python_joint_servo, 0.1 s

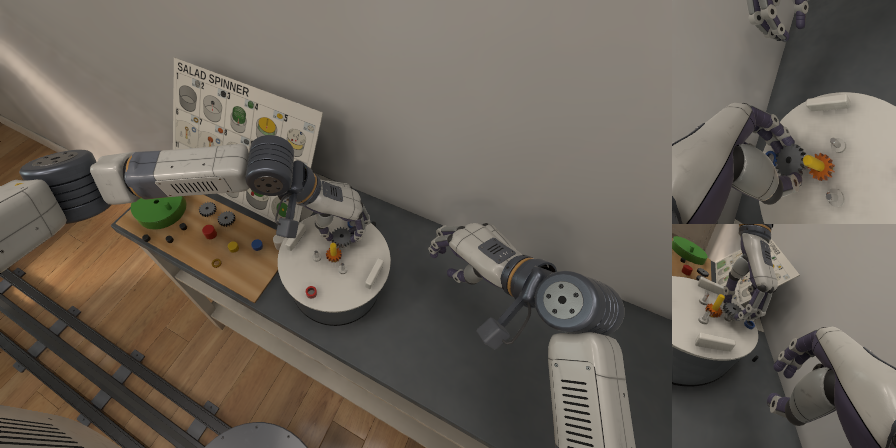R joints 33 46 -27 95 91 -59 -43, 580 -207 198, 17 30 -94, 47 81 35, 27, tips 15 26 124, 24 68 126, 6 68 125, -9 40 66, -21 39 60. L joints 61 26 -72 93 60 -58 8, 567 -10 152, 1 -1 -100, -58 82 -1, 31, tips 15 -22 124, 24 -68 126, 6 -68 125, -10 -43 56, -22 -42 51. Torso joints 811. Base. Camera 241 -194 753, 47 29 -83, 49 -87 -2
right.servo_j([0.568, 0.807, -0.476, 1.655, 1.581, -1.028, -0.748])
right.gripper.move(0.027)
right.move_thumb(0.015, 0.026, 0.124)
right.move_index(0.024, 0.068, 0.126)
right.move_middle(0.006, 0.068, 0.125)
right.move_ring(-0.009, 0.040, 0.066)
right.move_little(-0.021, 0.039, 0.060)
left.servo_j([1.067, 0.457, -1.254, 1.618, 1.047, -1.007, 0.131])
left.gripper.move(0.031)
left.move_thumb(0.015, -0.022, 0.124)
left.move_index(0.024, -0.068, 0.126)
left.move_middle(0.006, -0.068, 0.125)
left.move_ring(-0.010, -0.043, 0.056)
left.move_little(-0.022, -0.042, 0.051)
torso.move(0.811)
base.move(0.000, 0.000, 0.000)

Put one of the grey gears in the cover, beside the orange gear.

right.gripper.move(0.026)
right.move_thumb(0.015, 0.025, 0.124)
right.move_middle(0.006, 0.068, 0.126)
left.servo_j([1.064, 0.456, -1.255, 1.615, 1.045, -1.003, 0.130])
left.gripper.move(0.016)
left.move_thumb(0.016, -0.040, 0.120)
left.move_index(0.023, -0.059, 0.124)
left.move_middle(0.006, -0.060, 0.123)
